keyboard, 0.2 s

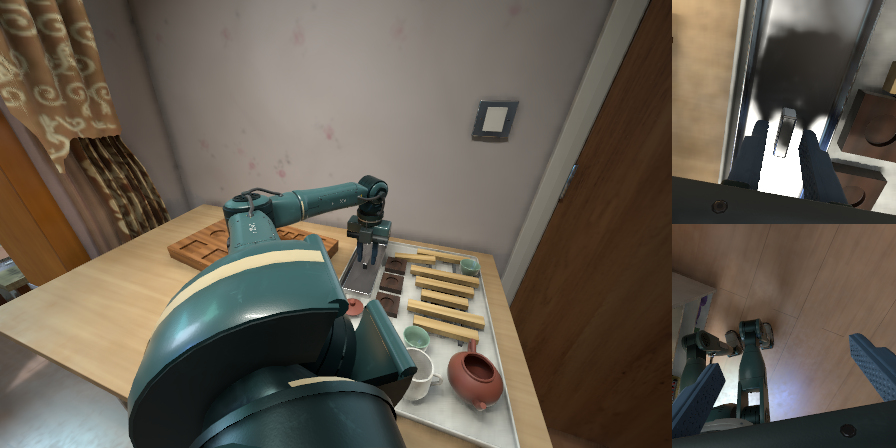R 387 153 -341, 0 100 0, 26 0 -96, 110. L 88 434 589, 0 100 0, 94 0 -34, 28. Base. Head 75 29. Camera 1268, 0 48 88, 100 0 0

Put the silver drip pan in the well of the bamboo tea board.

L> f8
